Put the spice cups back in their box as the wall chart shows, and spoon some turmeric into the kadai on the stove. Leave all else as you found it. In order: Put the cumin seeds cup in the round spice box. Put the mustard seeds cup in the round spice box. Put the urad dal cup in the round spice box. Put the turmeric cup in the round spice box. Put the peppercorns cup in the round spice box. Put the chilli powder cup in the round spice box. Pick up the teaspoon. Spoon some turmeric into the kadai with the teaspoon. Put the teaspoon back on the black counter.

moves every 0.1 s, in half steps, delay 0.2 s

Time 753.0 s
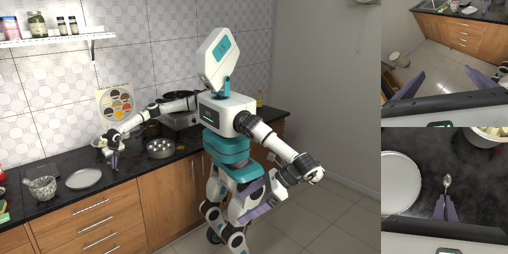C523 R367707593476594525572500570006e436629628 L538656426427568509519508598128e620653473

R533418480496496491500
R557434463493492486500
R577456452489490482500
R587474444488488479500
R590480441486488477500
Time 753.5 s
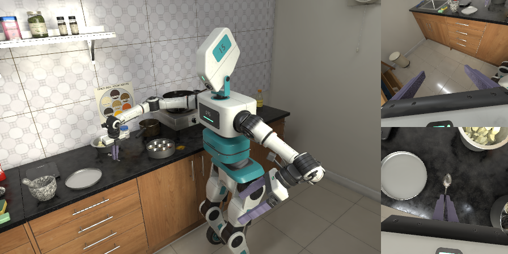C523 R379689586483597518567498574006e436621634 L538656426427568509519508598128e620653473

R592482439486488477500
R594482440486488477500
R594482442486486477500
R592482441487486475500
R592482439487488475500e499498485
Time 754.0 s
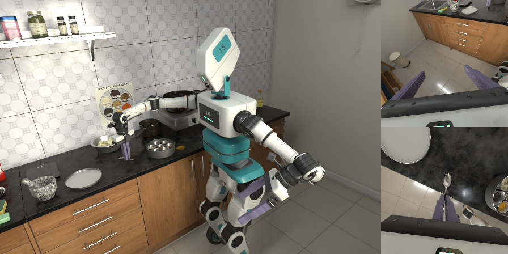C523 R403684570502600504557496582006e436621634 L538656426427568509519508598128e620653473

R594482442486488477500
R594478442486488479500
R592478441486486477500
R592480441486486477500
R591480443486488477500
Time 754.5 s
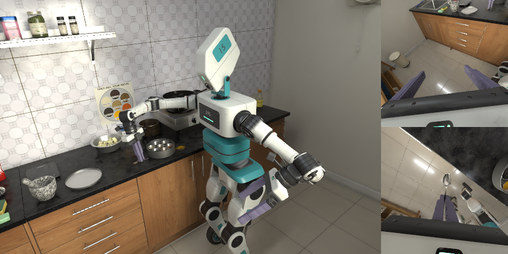C523 R429678554523597494546495589006e435622629 L538656426427568509519508598128e620653473

R591478445486488479500
R587478446486488479500
R575482454489490482500
R559486463491492486500
R542488474492494488500
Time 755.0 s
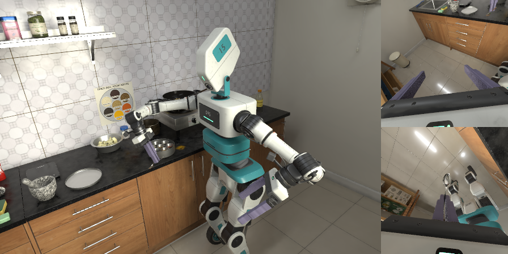C523 R452673539542590486535498594006e436625622 L538656426427568509519508598128e620653473

R528492483495496493500
R514498491
R505500497498500498500
hold
R498500502500500500500
